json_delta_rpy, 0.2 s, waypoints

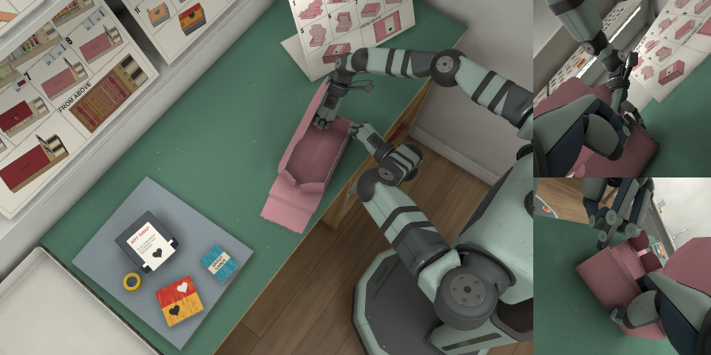R 601 -127 822, 14 3 -99, -23 97 0, 10, tips 11 27 104, 18 49 106, 3 50 105, -10 50 102. L 512 -138 857, 72 -12 -68, -67 9 -73, 0, tips 18 -37 68, 15 -37 103, 5 -37 62, -9 -34 56. Base. Camera 238 537 2119, 28 -29 -92, -78 -62 -4

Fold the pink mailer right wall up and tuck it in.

{"right": {"position": {"x": -1.4, "y": 0.3, "z": -0.2}, "rotation": {"roll": 0.0, "pitch": 0.0, "yaw": 0.1}, "grip": 0.00, "thumb": {"thumb_x": 0.5, "thumb_y": 0.5, "thumb_z": 0.0}, "index": {"index_x": 0.0, "index_y": -0.5, "index_z": 0.0}, "ring": {"ring_x": 0.0, "ring_y": -0.2, "ring_z": -0.1}}, "left": {"position": {"x": 1.6, "y": 1.1, "z": -0.9}, "rotation": {"roll": 0.0, "pitch": -0.1, "yaw": 0.1}, "thumb": {"thumb_x": 0.0, "thumb_y": -0.6, "thumb_z": 0.3}, "index": {"index_x": -1.0, "index_y": -7.5, "index_z": 2.0}, "middle": {"middle_x": 0.2, "middle_y": 0.8, "middle_z": 0.8}, "ring": {"ring_x": 0.0, "ring_y": 0.0, "ring_z": -0.1}}, "base": {"forward": 0.0, "left": 0.1, "turn_left": 0.0}}
